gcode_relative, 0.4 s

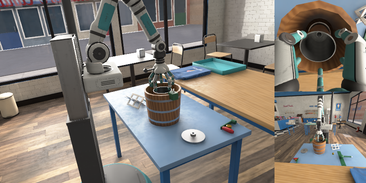R 430 40 959, 3 -1 -100, 80 60 2, 128, tips 0 -69 147, 69 -22 147, 43 59 147, -43 59 147, -68 -22 147. Base. Camera 38 -1109 1412, 18 91 -37, 97 -23 -10

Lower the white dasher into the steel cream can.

G91 G1 X-3.4 Y80.8 Z46.8 A-0.8 B-16.3 C14.2 S101.4
M100 (thumb) 0.0 4.6 0.0
M100 (index) -12.9 4.8 -0.1
M100 (middle) -7.3 -10.4 -0.1
M100 (ring) 8.4 -10.7 -0.1
M100 (little) 12.8 4.1 -0.1
